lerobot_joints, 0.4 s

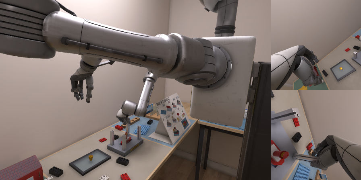R joints 79 28 -118 104 40 -95 97, 605 -165 931, -2 -68 -73, 100 -2 -1, 13, tips 16 35 136, 26 65 137, 6 64 137, -11 41 64. L joints 75 81 -63 123 -110 69 -121, 543 242 1198, -1 0 -100, -100 10 0, 47, tips 13 -19 134, 26 -82 136, 7 -83 136, -11 -43 71. Torso joints 868. Base. Camera -23 701 1387, 54 -82 -21, -83 -55 2
{"right_j1.pos": 79.4, "right_j2.pos": 28.2, "right_j3.pos": -118.0, "right_j4.pos": 103.6, "right_j5.pos": 39.7, "right_j6.pos": -95.0, "right_j7.pos": 97.4, "right_grip.pos": 13, "right_thumb_x.pos": 15.9, "right_thumb_y.pos": 35.3, "right_thumb_z.pos": 135.7, "right_index_x.pos": 25.7, "right_index_y.pos": 65.1, "right_index_z.pos": 137.0, "right_middle_x.pos": 5.5, "right_middle_y.pos": 64.4, "right_middle_z.pos": 137.3, "right_ring_x.pos": -10.9, "right_ring_y.pos": 40.7, "right_ring_z.pos": 63.6, "left_j1.pos": 74.7, "left_j2.pos": 81.1, "left_j3.pos": -63.2, "left_j4.pos": 122.8, "left_j5.pos": -110.5, "left_j6.pos": 68.6, "left_j7.pos": -121.0, "left_grip.pos": 46, "left_thumb_x.pos": 13.4, "left_thumb_y.pos": -19.4, "left_thumb_z.pos": 134.4, "left_index_x.pos": 25.7, "left_index_y.pos": -82.4, "left_index_z.pos": 135.7, "left_middle_x.pos": 6.9, "left_middle_y.pos": -83.2, "left_middle_z.pos": 135.5, "left_ring_x.pos": -10.9, "left_ring_y.pos": -43.2, "left_ring_z.pos": 70.9, "t1.pos": 867.5, "forward.pos": 0.0, "left.pos": 0.0, "turn_left.pos": 0.0}

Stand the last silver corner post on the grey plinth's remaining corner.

{"right_j1.pos": 78.7, "right_j2.pos": 27.8, "right_j3.pos": -118.2, "right_j4.pos": 102.6, "right_j5.pos": 39.3, "right_j6.pos": -94.7, "right_j7.pos": 97.4, "right_grip.pos": 0, "right_thumb_x.pos": 18.0, "right_thumb_y.pos": 49.3, "right_thumb_z.pos": 131.9, "right_index_x.pos": 24.6, "right_index_y.pos": 58.1, "right_index_z.pos": 135.0, "right_middle_x.pos": 5.5, "right_middle_y.pos": 55.1, "right_middle_z.pos": 133.3, "right_ring_x.pos": -10.9, "right_ring_y.pos": 40.7, "right_ring_z.pos": 63.6, "left_j1.pos": 74.7, "left_j2.pos": 81.1, "left_j3.pos": -63.2, "left_j4.pos": 122.8, "left_j5.pos": -110.5, "left_j6.pos": 68.6, "left_j7.pos": -121.0, "left_grip.pos": 46, "left_thumb_x.pos": 13.3, "left_thumb_y.pos": -19.5, "left_thumb_z.pos": 134.4, "left_index_x.pos": 25.7, "left_index_y.pos": -82.4, "left_index_z.pos": 135.7, "left_middle_x.pos": 6.9, "left_middle_y.pos": -83.8, "left_middle_z.pos": 135.6, "left_ring_x.pos": -10.8, "left_ring_y.pos": -43.2, "left_ring_z.pos": 71.0, "t1.pos": 867.5, "forward.pos": 0.1, "left.pos": 0.0, "turn_left.pos": 0.0}
